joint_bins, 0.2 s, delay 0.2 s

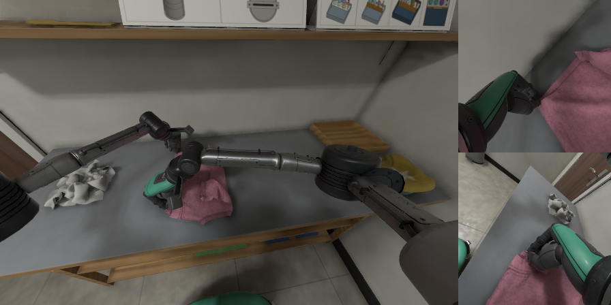R joints 78 19 -86 97 73 -51 -4, 416 138 836, 0 2 -100, 15 99 2, 0, tips 16 34 123, 21 48 125, 7 48 125, -12 47 122, -28 49 109. L joints 80 28 -79 69 50 -56 38, 681 128 828, 0 6 -100, -99 16 1, 0, tips 15 -40 124, 21 -52 126, 4 -46 124, -13 -47 121, -28 -49 109. Torso joints 225. Base. Head -9 34. Camera 151 -13 1281, 72 -12 -68, -15 -99 2

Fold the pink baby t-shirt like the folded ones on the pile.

128 137 132 136 132 130 123 0 128 128 128 128 128 128 128 128 128 128 128 128 128 128 128 132 123 124 127 121 120 129 0 128 128 128 128 128 128 128 128 128 128 128 128 128 128 128 128 128 128 128 128 128
